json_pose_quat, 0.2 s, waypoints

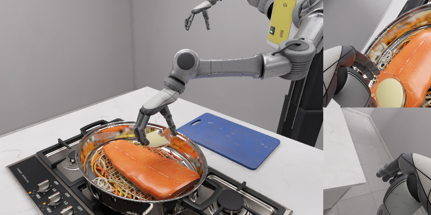R 498 -201 374, 0 0 -100, 100 0 0, 104, tips 9 -10 133, 25 112 135, 7 113 135, -11 113 131. L 745 637 174, -8 17 -98, -92 -40 0, 90, tips 9 10 133, 25 -96 135, 6 -96 136, -11 -90 132. Camera 745 1274 578, -2 -90 -44, -100 2 1
{"right": {"position": [0.498, -0.201, 0.374], "rotation": [0.000, 0.707, 0.707, -0.001], "gripper": 0.104, "thumb": [0.009, -0.010, 0.133], "index": [0.025, 0.112, 0.135], "middle": [0.007, 0.113, 0.135], "ring": [-0.011, 0.113, 0.131]}, "left": {"position": [0.745, 0.637, 0.174], "rotation": [0.050, -0.832, 0.546, 0.080], "gripper": 0.090, "thumb": [0.009, 0.010, 0.133], "index": [0.025, -0.096, 0.135], "middle": [0.006, -0.096, 0.136], "ring": [-0.011, -0.090, 0.132]}}

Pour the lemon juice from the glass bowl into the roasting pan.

{"right": {"position": [0.499, -0.201, 0.374]}, "left": {"gripper": 0.075, "thumb": [0.009, -0.005, 0.136], "index": [0.024, -0.086, 0.136], "middle": [0.007, -0.092, 0.136], "ring": [-0.010, -0.089, 0.132]}}
